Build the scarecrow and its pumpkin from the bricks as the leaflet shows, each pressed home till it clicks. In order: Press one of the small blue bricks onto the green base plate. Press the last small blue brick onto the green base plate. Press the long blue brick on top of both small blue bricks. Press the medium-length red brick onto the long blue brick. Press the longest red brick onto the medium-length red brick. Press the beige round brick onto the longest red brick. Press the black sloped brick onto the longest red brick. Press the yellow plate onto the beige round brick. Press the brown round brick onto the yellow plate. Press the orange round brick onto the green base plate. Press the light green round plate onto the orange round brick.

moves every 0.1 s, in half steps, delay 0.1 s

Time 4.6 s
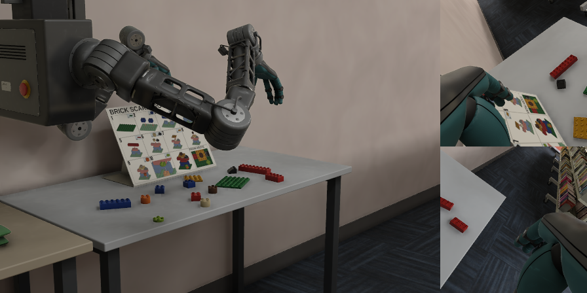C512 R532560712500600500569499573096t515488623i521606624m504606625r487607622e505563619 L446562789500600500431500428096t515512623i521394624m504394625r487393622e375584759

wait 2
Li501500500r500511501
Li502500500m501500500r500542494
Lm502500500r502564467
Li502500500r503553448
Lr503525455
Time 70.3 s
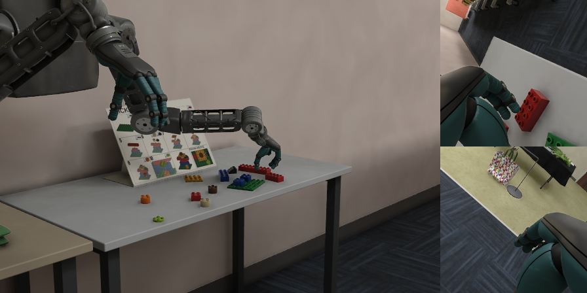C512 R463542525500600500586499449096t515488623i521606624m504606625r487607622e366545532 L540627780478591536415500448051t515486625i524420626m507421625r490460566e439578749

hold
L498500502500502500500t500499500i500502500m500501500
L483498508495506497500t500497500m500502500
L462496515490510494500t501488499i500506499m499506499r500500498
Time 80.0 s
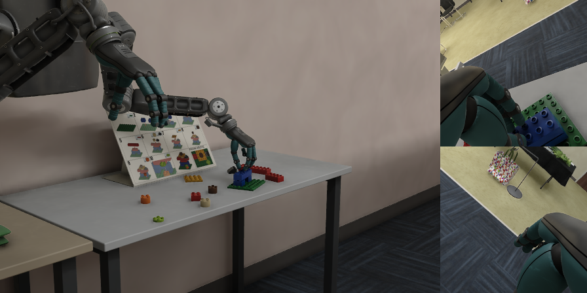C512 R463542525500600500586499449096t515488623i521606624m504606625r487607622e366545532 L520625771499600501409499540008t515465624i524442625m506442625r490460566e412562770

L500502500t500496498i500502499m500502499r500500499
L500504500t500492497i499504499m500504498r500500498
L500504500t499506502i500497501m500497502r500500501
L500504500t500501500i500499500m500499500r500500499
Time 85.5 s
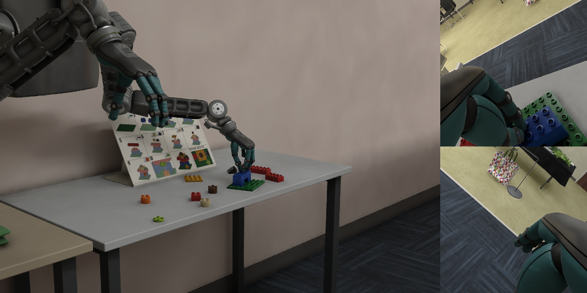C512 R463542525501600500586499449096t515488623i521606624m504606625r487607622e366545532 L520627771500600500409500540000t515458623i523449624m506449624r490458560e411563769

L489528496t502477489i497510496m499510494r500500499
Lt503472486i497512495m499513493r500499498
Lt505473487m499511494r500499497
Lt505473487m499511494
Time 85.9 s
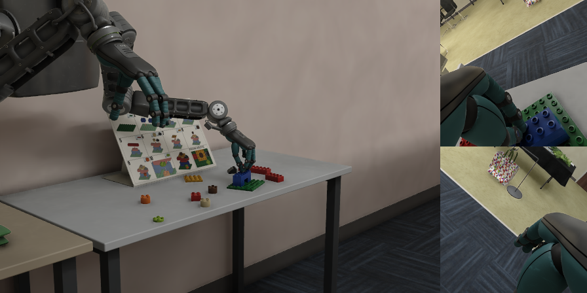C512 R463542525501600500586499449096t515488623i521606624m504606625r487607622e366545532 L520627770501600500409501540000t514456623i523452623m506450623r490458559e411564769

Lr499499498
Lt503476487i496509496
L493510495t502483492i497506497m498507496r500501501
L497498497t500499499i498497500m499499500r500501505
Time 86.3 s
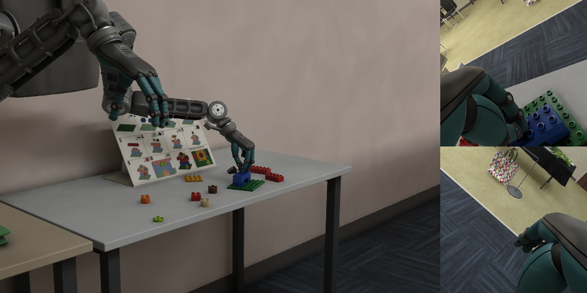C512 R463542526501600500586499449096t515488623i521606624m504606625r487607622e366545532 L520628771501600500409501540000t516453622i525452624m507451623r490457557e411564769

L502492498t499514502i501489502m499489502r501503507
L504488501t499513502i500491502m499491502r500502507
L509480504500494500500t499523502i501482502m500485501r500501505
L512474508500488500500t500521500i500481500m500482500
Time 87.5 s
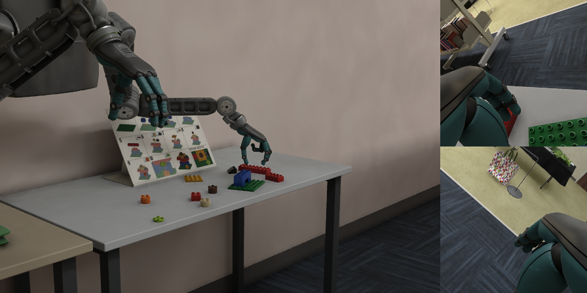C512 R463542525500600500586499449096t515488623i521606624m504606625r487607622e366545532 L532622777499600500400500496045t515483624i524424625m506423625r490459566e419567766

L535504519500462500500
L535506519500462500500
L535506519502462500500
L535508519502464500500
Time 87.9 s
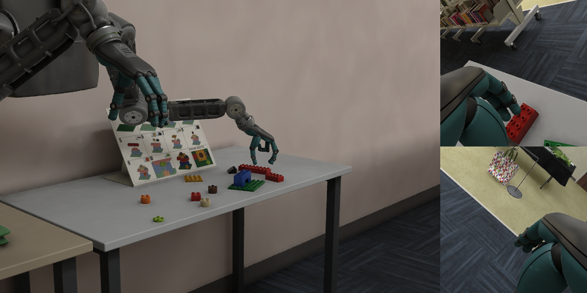C512 R463542525500600500586499449096t515488623i521606624m504606625r487607622e366545532 L540623781499600499405499468045t515483624i524424625m506423625r490459566e427572761

L535510519500464500500
L533512519500462500500
L528516514502464500500
L521520510502470500500
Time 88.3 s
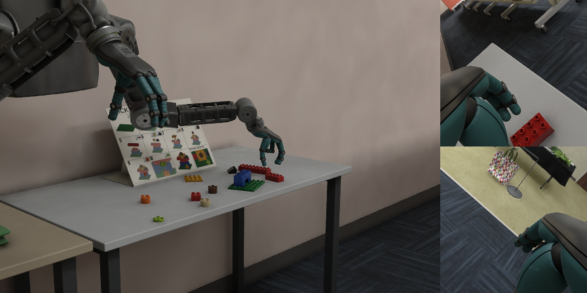C512 R463542525500600500586499449096t515488623i521606624m504606625r487607622e366545532 L547625785499600499418499443045t515483624i524424625m506423625r490459566e438574755

L510514506500482500500
hold
hold
hold
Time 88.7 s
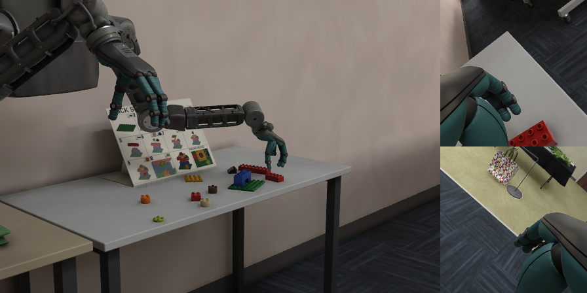C512 R463542525500600500586499449096t515488623i521606624m504606625r487607622e366545532 L550628787500600500427499431045t515483624i524424625m506423625r490459566e443575751

L500518498
L498534498502500502500
L498540498
L500536500t500495500i500505500m500505500
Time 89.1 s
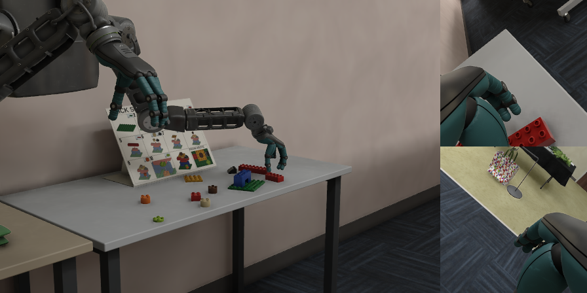C512 R463542525500600500586500449096t515488623i521606624m504606625r487607622e366545532 L549631786499600500427499432045t515483624i524424625m506423625r490459566e443576751

L500524500
L500512500t500495500i500505500m500505500
L500506500t500496500i500505500m500505500
L500502500t500497500i500505500m500505500
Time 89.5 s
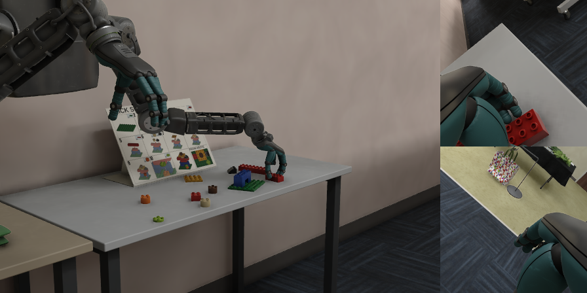C512 R463542525500600500586499449096t515488623i521606624m504606625r487607622e366545532 L549637787499600501427500432035t515479624i524429625m506428625r490459566e444576749

Lt500497500i500505500m500505500
Lt500500501i500505500m500505500
Lt500497500i499501500m500501500
Lt501488497i499504498m500504498r500500498
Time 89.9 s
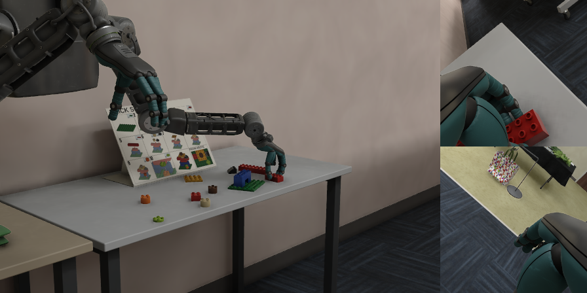C512 R463542525500600500586499449096t515488623i521606624m504606625r487607622e366545532 L549637786499600501427500432029t515478624i524433626m506433626r490459566e444576749

L500498500t502478494i499508498m500507497r500500497
L498486500500504500500t502477493i499510497m500510496
L498472498500508500500t502478494i499512497m499512496r500500497
L491464496500518500500r500500497
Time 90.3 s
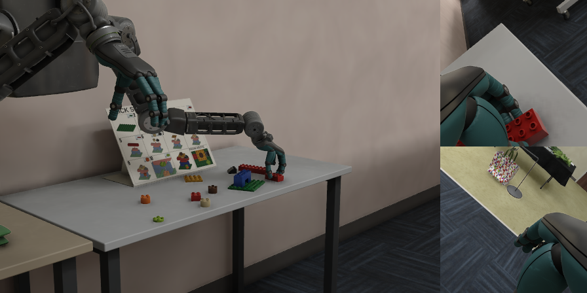C512 R463542525500600500586499449096t515488623i521606624m504606625r487607622e366545532 L549636786499600501426500432027t515475624i524433625m507433625r490459563e443576750

L484464491500528500500i498512497
L477468487500534500500r500500497
L471472482500536500500
L469476478500536500500
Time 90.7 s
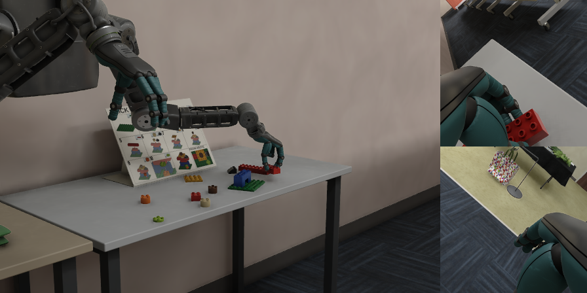C512 R463542525500600500586500449096t515488623i521606624m504606625r487607622e366545532 L546628785499600501415500447026t515475624i524434625m506434625r490459560e436574755

L467482479500534500500r500499497
L465486479498534500500
L465488479498536500500e456476532
L465488479500536500500r500499499
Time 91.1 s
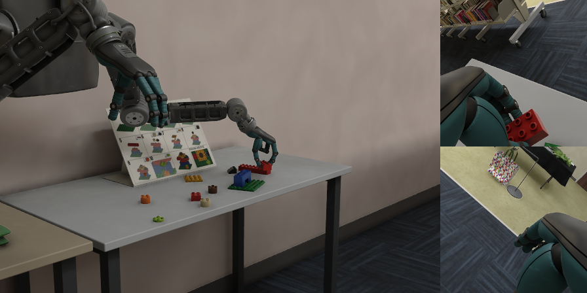C512 R463542525500600500586500449096t515488623i521606624m504606625r487607622e366545532 L539624780499600501404500472026t515475624i523434625m506434625r490459557e426572761

L464490477500534500500
L462492478498534500500
L462494478498534500500
L463494480500534500500
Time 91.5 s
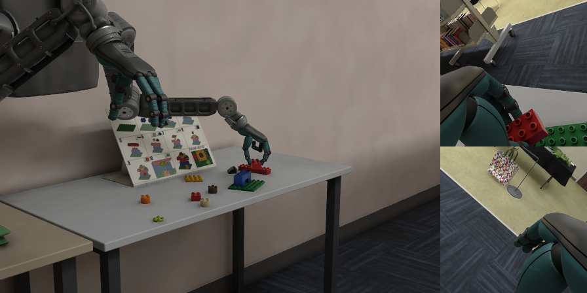C512 R463542525500600500586500449096t515488623i521606624m504606625r487607622e366545532 L531621775500600502400500498026t515475624i523434625m506434625r490458556e418566767

L464496477500534500500t501477494r500499500
L464502477498536500500
L465508479498534500500
L477514487500524500500
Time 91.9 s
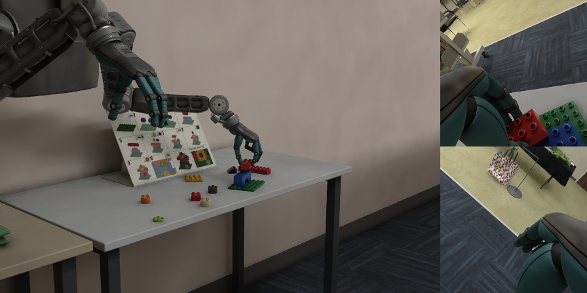C512 R463542525500600500586500449096t515488623i521606624m504606625r487607622e366545532 L523621770500600501403500525026t515475624i523434625m506434625r490457556e411562771

L488518492500514500500
L497514497
L500506500498502500500
hold
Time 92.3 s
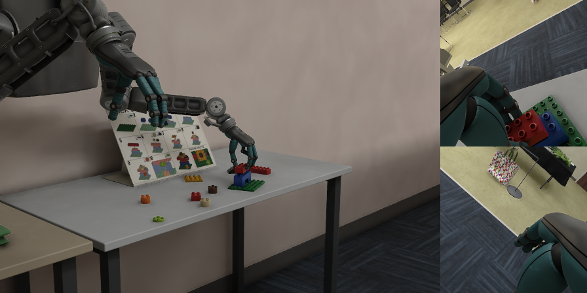C512 R463542525500600500586499449096t515488623i521606624m504606625r487607622e366545532 L520624768501600501407500537026t515475624i523434625m506434625r490457556e410561771

hold
L502500500500500502500
L504500501
L504500501
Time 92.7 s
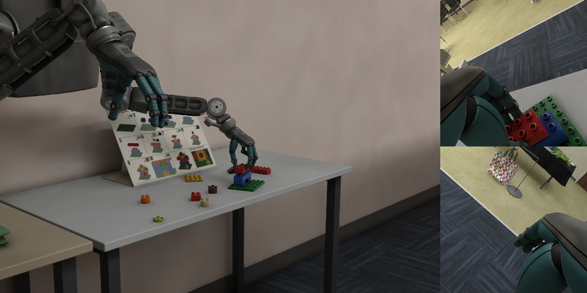C512 R463542525500600500586500449096t515488623i521606624m504606625r487607622e366545532 L520624768500600501407500537026t515475624i523434625m506434625r490457556e410561771

L502502500
hold
L500502500
L500504502
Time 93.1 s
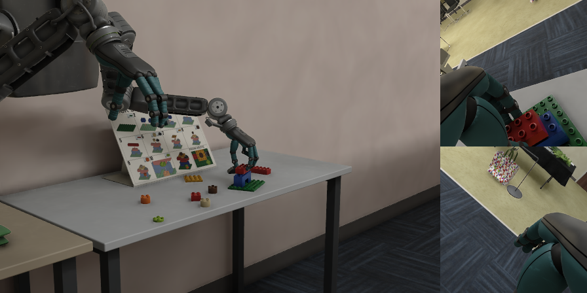C512 R463542525500600500586500449096t515488623i521606624m504606625r487607622e366545532 L520624768500600501407499537026t515475624i523434625m506434625r490457556e411561771

hold
L500502500
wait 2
L500506498t502471489i499515495m500514494
L498508498t502470489
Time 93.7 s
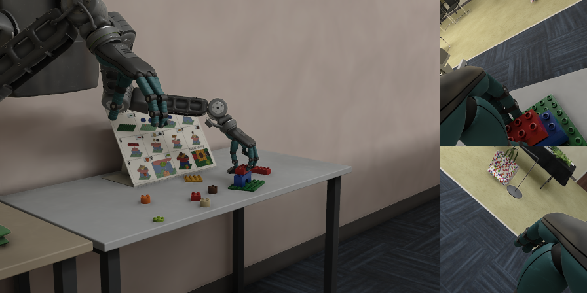C512 R463542525500600500586499449096t515488623i521606624m504606625r487607622e366545532 L520625769500600501407499537026t515475624i523434625m506434625r490457556e411561771

L496512499i498515495
L495516497t502470489
L493518497
L493520497
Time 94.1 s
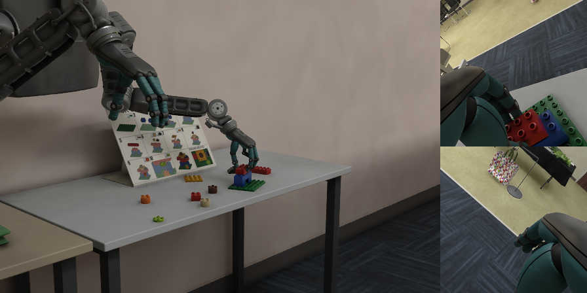C512 R463542525500600500586499449096t515488623i521606624m504606625r487607622e366545532 L520625768500600501407500537026t515475624i524435625m507434625r490457556e411561771

hold
hold
hold
L496508499t501484496i499507498m499507498
L500500500t500499500i500501500m500501500
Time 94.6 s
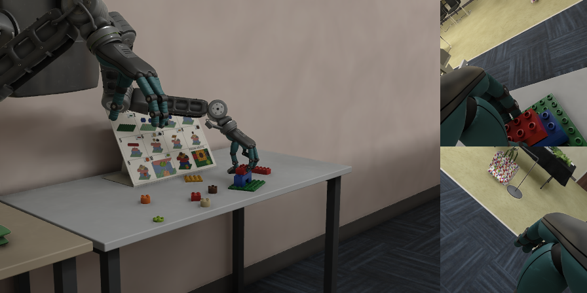C512 R463542525500600500586499449096t515488623i521606624m504606625r487607622e366545532 L521626768500600501407500537026t514475624i523435625m507435624r490457556e411562771

L500500500t500502500i500498500m500498500
L500498502t500504500i500496500m500496500
L500490500t500504500i500495500m500496500
L500480500t501493500i500502500m500502500r500503510
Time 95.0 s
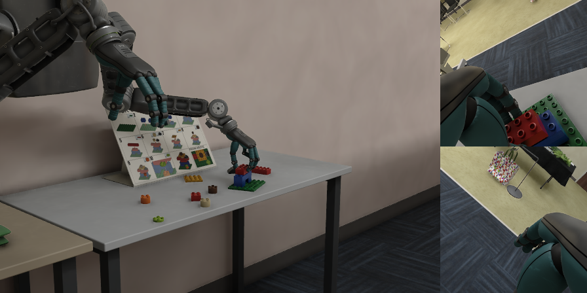C512 R463542525500600500586500449096t515488623i521606624m504606625r487607622e366545532 L520625769500600501407499537032t514479624i523432625m506431625r490457556e412561771

L500474500t502480496i499509498m500509498r500503508
L498476500t501494500i500504500m500504500r500502509
L494484501t500497501i500503501m500504501
L493492504t499502502i501501501m500502501r500500502
